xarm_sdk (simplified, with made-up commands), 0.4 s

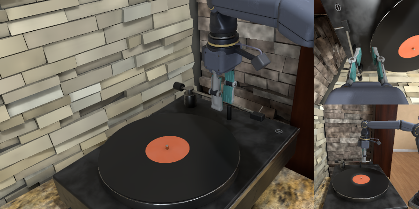R 483 197 202, 4 1 -100, -78 63 -3, 30. Camera -136 204 535, 86 21 -47, 18 -98 -11
arm.set_servo_cartesian([483.5, 196.5, 201.5, -178.3, 1.8, -128.7])
arm.set_gripper_position(263)

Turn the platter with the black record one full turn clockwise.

arm.set_servo_cartesian([432.2, 265.6, 189.1, -174.8, 5.3, -128.9])
arm.set_gripper_position(0)
